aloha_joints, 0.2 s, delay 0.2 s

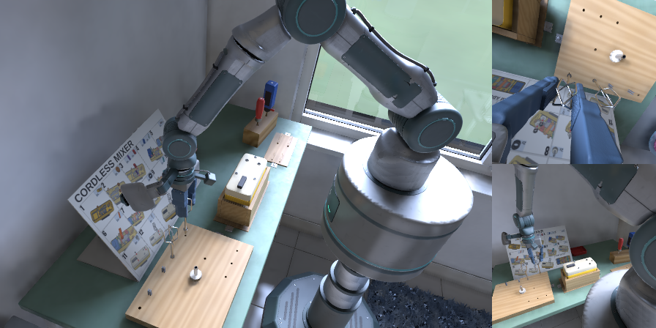R joints -19 50 98 0 32 26, 569 180 932, -1 0 -100, 13 99 -1, 27. Torso joints 319. Base. Camera 351 767 1661, 8 -75 -66, -97 -20 10
[-0.324, 0.864, 1.719, -0.004, 0.563, 0.455, 0.30, 0.319, 0.000, 0.000, 0.000]

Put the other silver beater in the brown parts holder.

[-0.323, 0.883, 1.714, -0.004, 0.550, 0.454, 0.00, 0.319, 0.000, 0.000, 0.000]
